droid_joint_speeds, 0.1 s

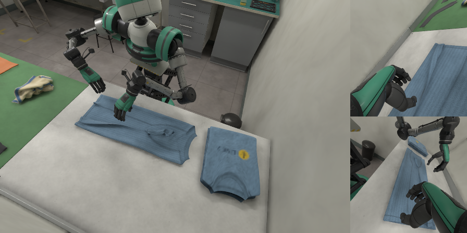R joints 67 50 -55 117 94 -74 -30, 418 -72 115, 0 -1 -100, 3 100 -1, 45, tips 15 18 124, 21 78 125, 4 79 125, -13 78 121, -28 80 109. L joints 38 42 -14 126 45 -96 24, 491 207 146, 0 -1 -100, -97 23 0, 45, tips 15 -19 124, 21 -78 125, 4 -79 125, -13 -78 122, -28 -81 109. Torso joints 208. Base. Camera 820 665 856, -53 -26 -81, -53 85 7

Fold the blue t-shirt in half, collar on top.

[-0.04, 0.00, -0.01, -0.03, 0.01, 0.01, -0.09, 0.69, 0.014, 0.123, -0.023, 0.000, -0.065, -0.010, 0.000, -0.039, 0.000, 0.000, 0.000, 0.000, 0.000, 0.000, 0.000, 0.31, -0.21, -0.28, -0.26, 0.05, 0.04, -0.24, 0.71, 0.010, -0.136, -0.033, 0.000, 0.081, -0.010, 0.000, 0.055, -0.010, 0.000, 0.000, 0.000, 0.000, 0.000, 0.000, 0.000, 0.000, 0.000, 0.00]
